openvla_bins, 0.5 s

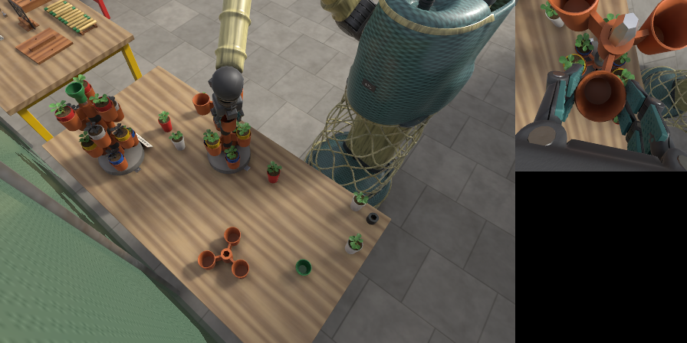R -103 -187 1021, -10 20 97, 94 -31 16, 58. Base. Camera 1129, 0 -50 -86

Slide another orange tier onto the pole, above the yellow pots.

128 156 175 128 128 128 110 128 128 128
